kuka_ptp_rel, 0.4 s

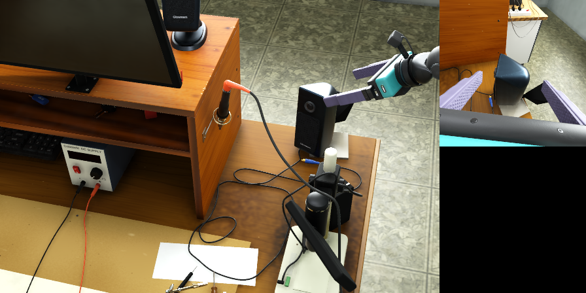R joints 67 94 9 -1 -40 2, 342 -686 222, 31 -75 -58, -93 -37 -1, 123. Torso joints 567. Camera 1164 249 1149, -34 -66 -67, -87 49 -4

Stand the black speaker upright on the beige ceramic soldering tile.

END
